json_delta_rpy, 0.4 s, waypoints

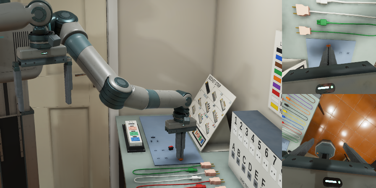R 626 -15 434, 0 0 -100, 0 -100 0, 128. L 415 624 27, 0 0 -100, -20 -98 0, 3. Base. Camera 1716 -318 803, -83 47 -30, 49 87 1

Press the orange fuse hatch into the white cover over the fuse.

{"right": {"position": {"x": 0.2, "y": 0.3, "z": 0.0}}, "left": {"position": {"x": -28.9, "y": -1.6, "z": 40.3}, "rotation": {"roll": 0.0, "pitch": 0.0, "yaw": 5.6}, "grip": 0.00}}
